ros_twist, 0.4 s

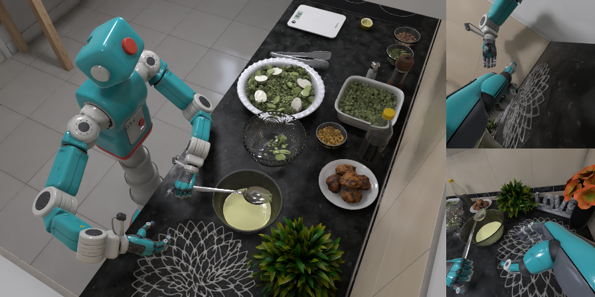R 385 -286 1100, 0 87 -50, 97 -13 -23, 41, tips 10 6 82, 14 56 82, 3 56 82, -8 56 81, -18 58 72. L 334 -145 967, 14 -53 -84, -7 84 -54, 0, tips 36 -66 51, 16 -31 37, 3 -30 36, -9 -28 32, -20 -28 31. Camera 719 -502 1936, -31 49 -82, 88 48 -4

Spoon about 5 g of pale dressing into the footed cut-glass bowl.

right_twist: {linear: {x: 0.000, y: 0.000, z: 0.000}, angular: {x: 0.00, y: 0.00, z: 0.00}}
right_gripper: {position: 0.041}
right_thumb: {thumb_x: 0.000, thumb_y: 0.000, thumb_z: 0.000}
right_index: {index_x: 0.000, index_y: 0.000, index_z: 0.000}
right_middle: {middle_x: 0.000, middle_y: 0.000, middle_z: 0.000}
right_ring: {ring_x: 0.000, ring_y: 0.000, ring_z: 0.000}
right_little: {little_x: 0.000, little_y: 0.000, little_z: 0.000}
left_twist: {linear: {x: -0.023, y: -0.006, z: 0.018}, angular: {x: 0.00, y: -0.02, z: 0.00}}
left_gripper: {position: 0.000}
left_thumb: {thumb_x: 0.000, thumb_y: 0.000, thumb_z: 0.000}
left_index: {index_x: 0.000, index_y: 0.000, index_z: 0.000}
left_middle: {middle_x: 0.000, middle_y: 0.000, middle_z: 0.000}
left_ring: {ring_x: 0.000, ring_y: 0.000, ring_z: 0.000}
left_little: {little_x: 0.000, little_y: 0.000, little_z: 0.000}
